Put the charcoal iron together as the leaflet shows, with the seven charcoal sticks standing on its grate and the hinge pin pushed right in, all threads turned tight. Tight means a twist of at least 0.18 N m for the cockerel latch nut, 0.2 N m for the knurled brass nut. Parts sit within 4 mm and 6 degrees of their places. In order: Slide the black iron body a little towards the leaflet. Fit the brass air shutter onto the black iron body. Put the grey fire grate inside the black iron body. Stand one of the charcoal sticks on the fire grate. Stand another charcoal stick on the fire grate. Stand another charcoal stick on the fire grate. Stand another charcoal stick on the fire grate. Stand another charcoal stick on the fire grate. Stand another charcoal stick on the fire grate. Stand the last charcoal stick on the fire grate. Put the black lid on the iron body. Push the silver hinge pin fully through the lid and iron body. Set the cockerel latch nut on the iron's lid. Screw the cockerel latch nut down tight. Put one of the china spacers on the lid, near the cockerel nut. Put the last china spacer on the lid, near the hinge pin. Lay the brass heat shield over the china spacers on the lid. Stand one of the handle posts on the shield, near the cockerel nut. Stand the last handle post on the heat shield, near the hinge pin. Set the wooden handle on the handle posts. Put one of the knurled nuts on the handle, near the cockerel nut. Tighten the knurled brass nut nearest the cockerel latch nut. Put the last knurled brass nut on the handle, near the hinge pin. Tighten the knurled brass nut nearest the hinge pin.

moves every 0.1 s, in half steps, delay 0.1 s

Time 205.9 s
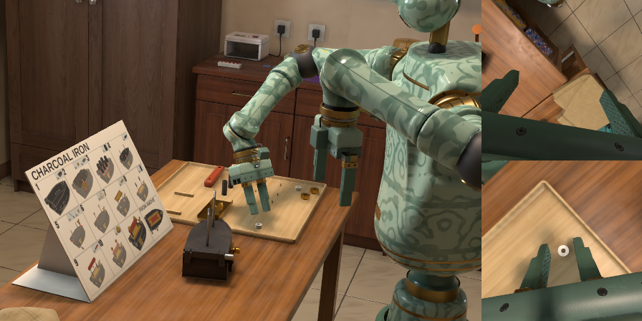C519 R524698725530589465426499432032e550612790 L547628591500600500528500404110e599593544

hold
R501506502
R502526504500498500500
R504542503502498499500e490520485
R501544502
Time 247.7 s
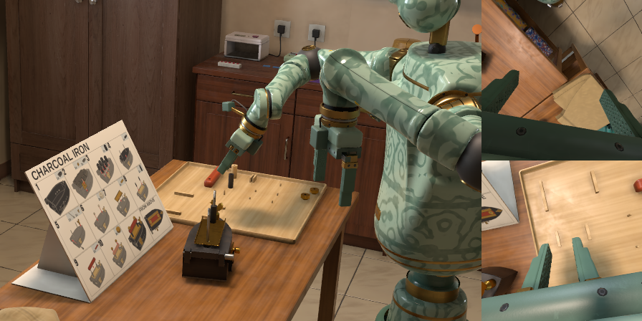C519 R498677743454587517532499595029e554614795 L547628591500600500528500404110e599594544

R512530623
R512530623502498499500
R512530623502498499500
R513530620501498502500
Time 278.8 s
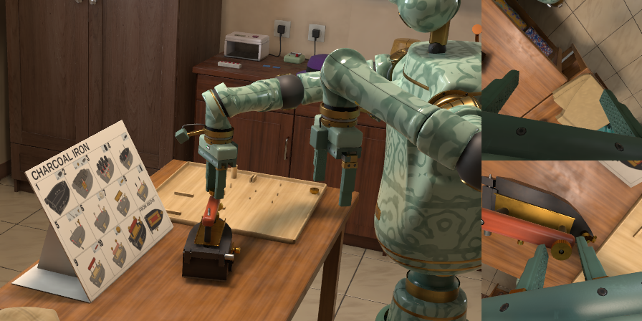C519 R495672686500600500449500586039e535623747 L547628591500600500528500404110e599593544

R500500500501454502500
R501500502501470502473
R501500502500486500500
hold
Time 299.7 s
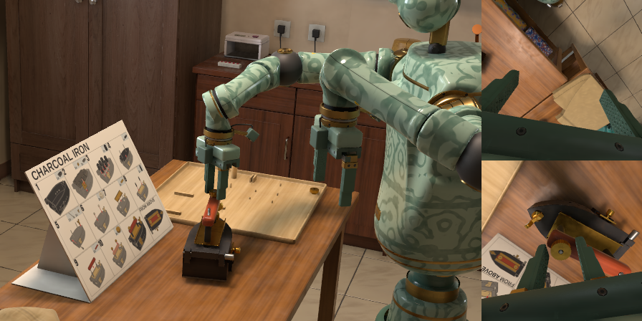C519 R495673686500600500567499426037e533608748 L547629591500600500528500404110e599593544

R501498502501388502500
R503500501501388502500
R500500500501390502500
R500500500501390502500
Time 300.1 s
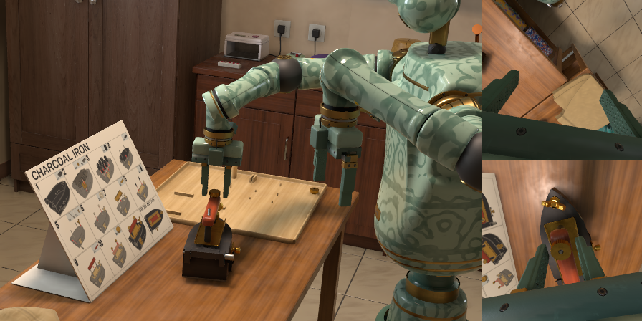C519 R495673686500600500600500500037e533612749 L547628591500600500528500404110e599594544

R500498500501390502500
R500498500502390504500
R502500499501390502500
R502500499501388502500
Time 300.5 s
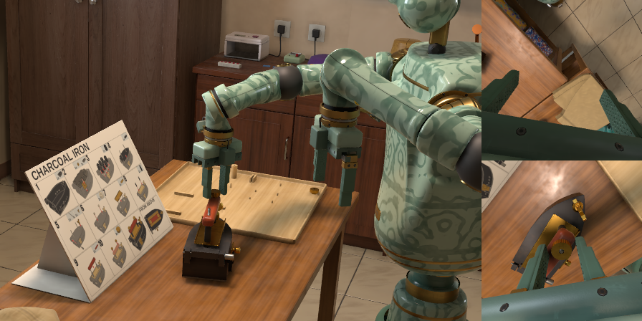C519 R495673686500600500568500573037e534617748 L547629591500600500528500404110e599594544

R501500502501388502500
R501500502501390502500
R500500500501390502500
R502500499501388502500
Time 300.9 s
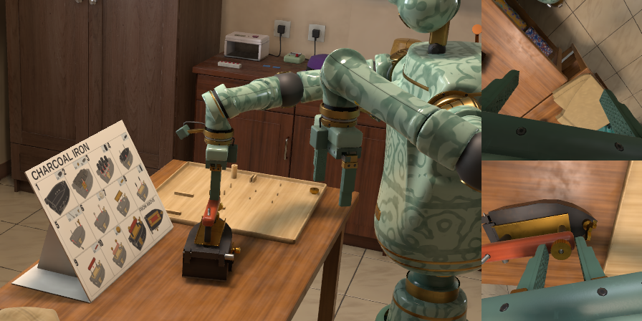C519 R495673686500600500493500600037e535622747 L547629591500600500528500404110e599594544

R502498499501390502500
R500498500501404502500
R501500502501420502500
R501500502501454502500
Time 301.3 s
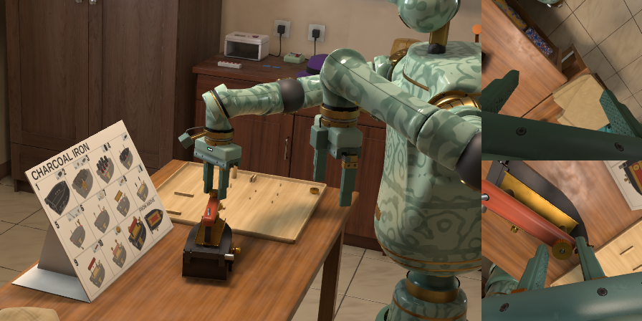C519 R495673686500600500426500567037e536626746 L547629591500600500528500404110e599594544

R500500500500484500500
hold
R502500499500500500474
hold
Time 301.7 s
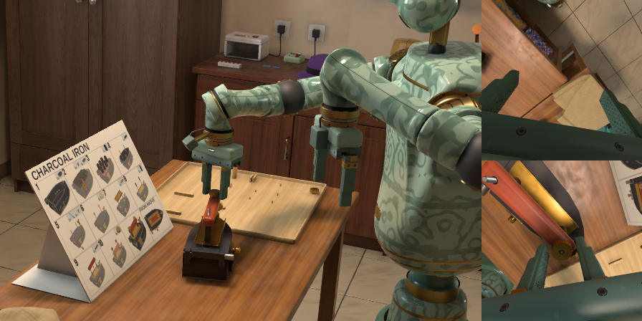C519 R495673686500600500417500556037e536627746 L547629591500600500528500404110e599594544

R501498502
hold
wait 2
R503498501500532500500
R502498499499568498500
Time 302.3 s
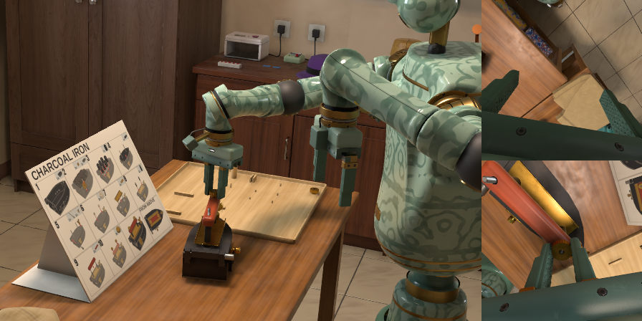C519 R495673686500600500419500558025e536627746 L547629591500600500528500404110e599594544

R502498499499592498500
R503498501497604499500
R503498501497610499500
R503498501497612499500
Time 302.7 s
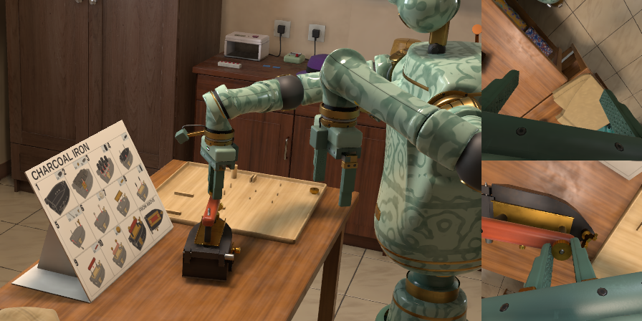C519 R495673686499600501476499597025e535624747 L547629591500600500528500404110e599594544

R502498499496610497500
R502498499496610497500
R502498499497612499500
R502498499497612499500
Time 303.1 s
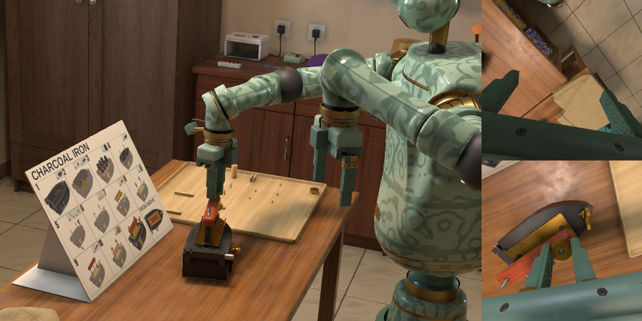C519 R495673686500600501555499584025e534619748 L547629591500600500528500404110e599594544

R502498499497610499500
R502498499497612499500
R502498499497612499500
R502498499497610499500
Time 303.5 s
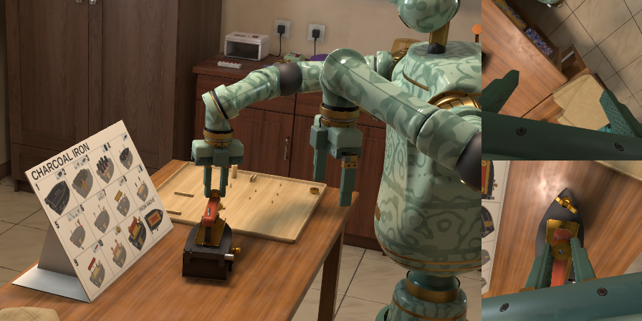C519 R495673686500600500599500516025e533615748 L547629591500600500528500404110e599594544

R502498499499610498500
R502498499499612498500
R502498499497612499500
R502498499496610497500
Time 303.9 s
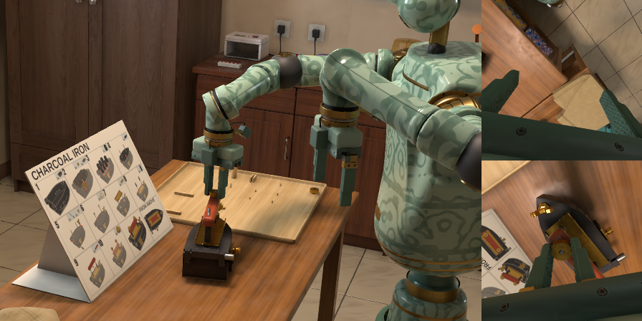C519 R495673686500600501579501438025e533610748 L547629591500600500528500404110e599594544

R502498499496610497500e498470496
R502498499496608497500
R502498499497598499500
R502498499497580499500
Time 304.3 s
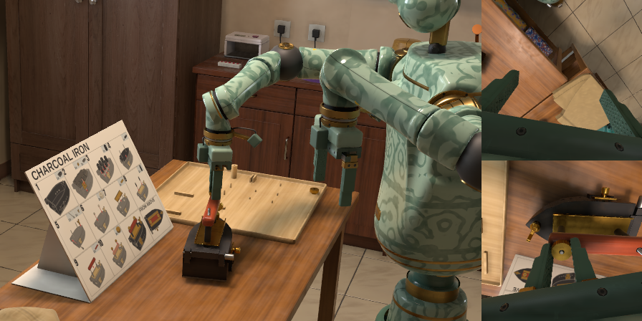C519 R495673686500600501510501401025e533604747 L547629591500600500528500404110e599593544

R502498499497548499500
R502498499497512499513
R502498499497470499500
R502498499500436500500
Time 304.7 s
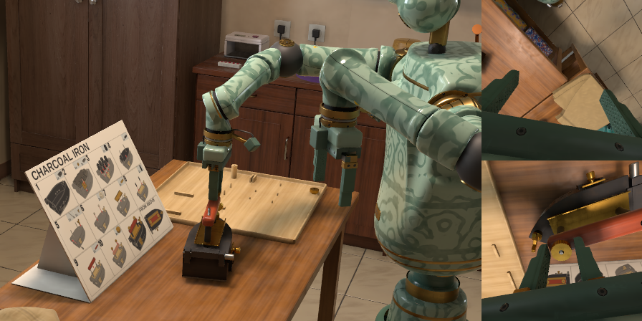C519 R495673686500600500485500401038e533602747 L547629591500600500528500404110e599594544

R501500502501410502500
R500500500500396500500
R500500500500390500500
R501500502501388502500
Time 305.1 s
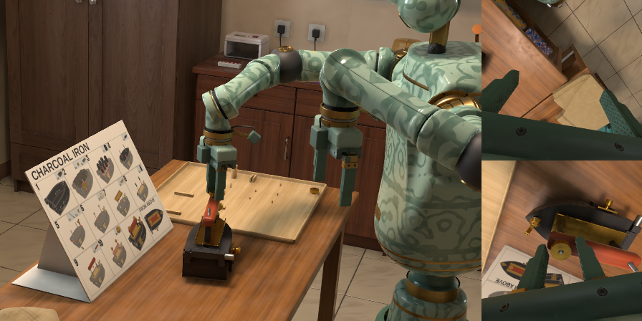C519 R495673686501600500550500414038e533606748 L547629591500600500528500404110e599594544

R501500502501388502500
R500498500501390502500
R500500500501390502500
R501500502501390502500
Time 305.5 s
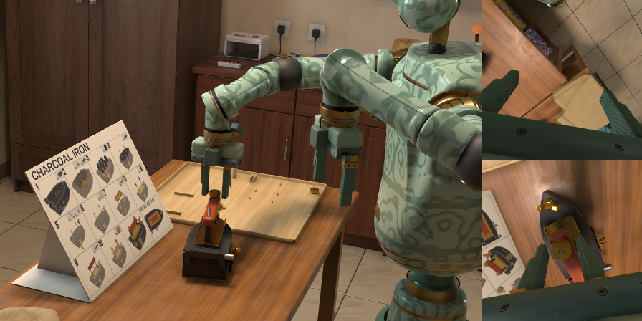C519 R495673686501600500598499478038e533612748 L547628591500600500528500404110e599594544

R501500502501388502500
R501500502501388502500
R502500499501388502500
R502498499501390502500
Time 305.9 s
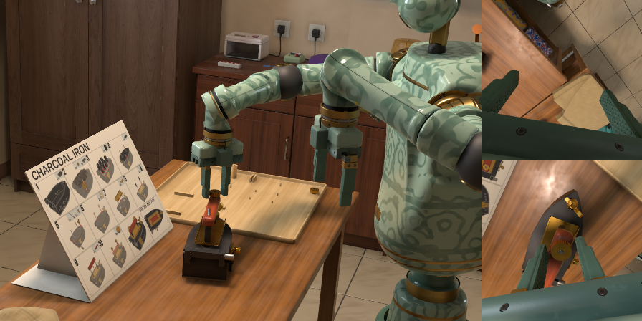C519 R495673686501600500582499558038e534617748 L547629591500600500528500404110e599594544

R500500500501390502500
R500500500501388502500
R502500499501388502500
R502498499501390502500
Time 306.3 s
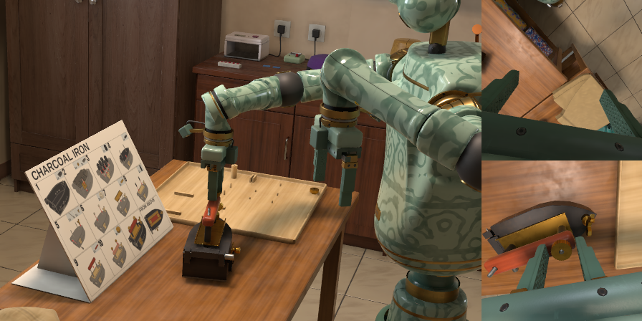C519 R495673686501600500513500599038e535621747 L547629591500600500528500404110e599594544

R501500502501390502500
R501500502501392502500
R500500500501402502500
R500498500501420502500
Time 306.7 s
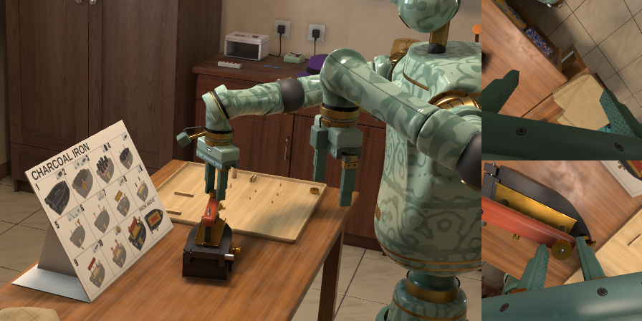C519 R495673686500600500437500578038e536626746 L547629591500600500528500404110e599594544

R501500502500454500500
R500498500500484500500
hold
R502498499500500500474
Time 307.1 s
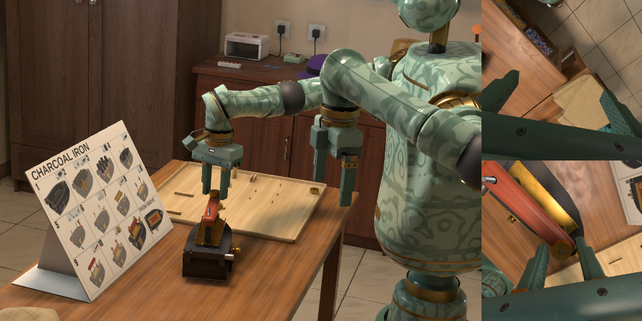C519 R495673686500600500418500557038e536627746 L547629591500600500528500404110e599594544

hold
R501500502
hold
hold
hold
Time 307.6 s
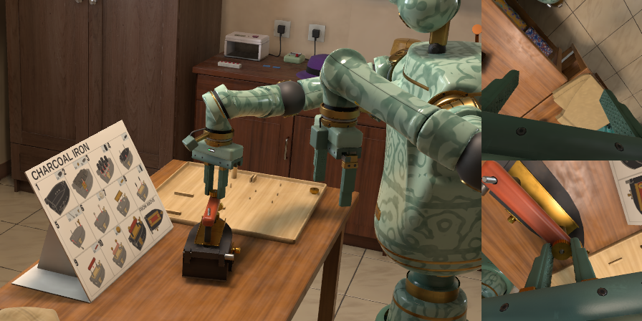C519 R495673686500600500418500557024e536627746 L547629591500600500528500404110e599594544

hold
R502500499500530500500
R502500499500564500500
R502500499497586499500
R503500501497598499500
